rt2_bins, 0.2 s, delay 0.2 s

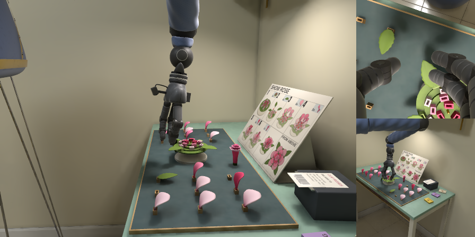R 633 -177 928, -21 -11 -97, 0 99 -11, 43, tips 0 -34 177, 15 32 178, -15 32 178. Base. Camera 435 -926 1174, 28 93 -23, 96 -29 -2

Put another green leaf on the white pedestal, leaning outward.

0 118 105 125 131 106 63 182 128 128 128 128 128 128 128 128 128 128 128 128
